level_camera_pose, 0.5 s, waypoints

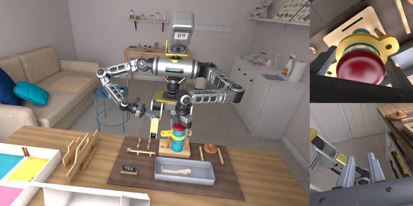R 19 630 996, 96 27 -7, -7 0 -100, 26. L 155 573 740, 0 100 0, 64 0 -76, 93. Base. Camera 720, 2 48 88, 100 -4 0
R505657499596527493493500400026 L539643435500600500564500424093 B500500500

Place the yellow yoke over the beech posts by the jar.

R505657499596528493493499400026 L539646435500600500565500424083
